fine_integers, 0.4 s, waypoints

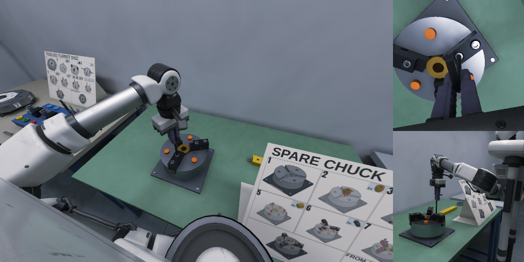R 525 220 254, 0 0 -100, -91 42 0, 8. Base. Camera 247 29 614, 67 25 -70, 35 -94 0
52495,22029,25375,-16855,26506,-62,766,0,0,0

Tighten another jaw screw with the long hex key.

52263,22377,25336,-3472,31200,15,0,0,2,-1
